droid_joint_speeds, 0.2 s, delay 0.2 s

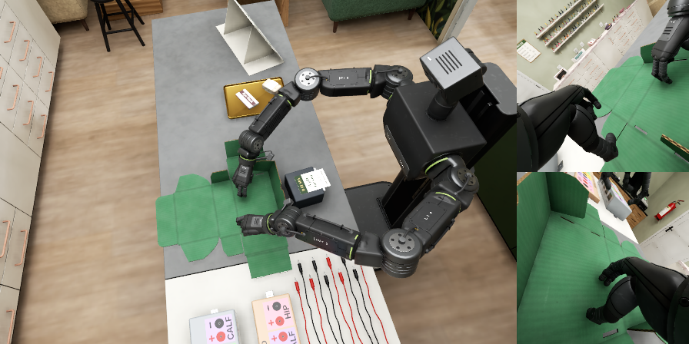R joints 89 21 -105 59 113 -41 -26, 653 -52 14, 1 0 -100, 57 82 1, 48, tips 12 7 104, 20 69 105, 5 67 105, -8 34 54, -18 33 49. L joints 104 37 -115 82 81 -31 32, 670 143 106, 17 -10 -98, -90 39 -19, 31, tips 13 -9 94, 13 -70 96, 5 -36 62, -8 -34 55, -18 -33 50. Torso joints 611. Base. Camera 679 547 1156, -6 -50 -86, -98 20 -4

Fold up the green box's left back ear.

[0.00, 0.00, 0.00, 0.01, 0.00, 0.00, 0.00, 0.41, 0.000, 0.000, 0.000, 0.000, 0.000, 0.000, 0.000, 0.000, 0.000, 0.000, 0.000, 0.000, 0.000, 0.000, 0.000, -0.63, -0.56, 0.72, -1.39, 0.67, -0.26, -1.47, 0.65, 0.000, 0.023, -0.003, 0.001, -0.021, -0.003, 0.000, -0.001, 0.006, 0.000, 0.000, 0.000, 0.000, 0.000, 0.000, 0.000, 0.000, 0.000, 0.00]
